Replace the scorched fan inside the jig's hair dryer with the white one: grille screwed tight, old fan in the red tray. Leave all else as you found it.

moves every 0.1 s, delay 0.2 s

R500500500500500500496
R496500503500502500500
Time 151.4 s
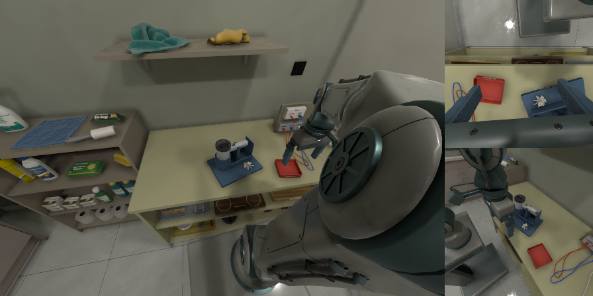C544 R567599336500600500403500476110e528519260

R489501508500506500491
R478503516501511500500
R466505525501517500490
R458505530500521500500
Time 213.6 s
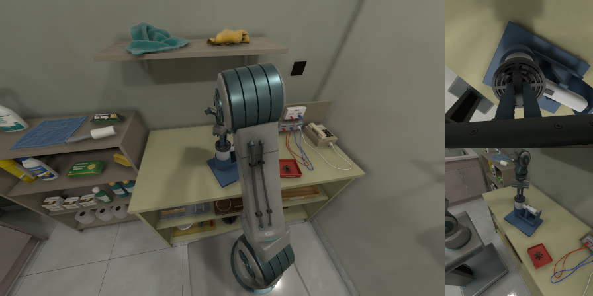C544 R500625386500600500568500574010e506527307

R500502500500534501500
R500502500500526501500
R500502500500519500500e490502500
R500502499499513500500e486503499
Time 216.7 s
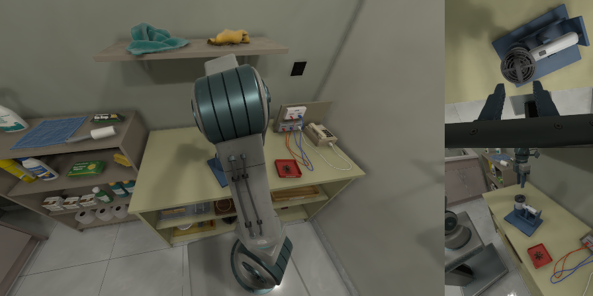C544 R499603386500600500600500510040e500525300

done
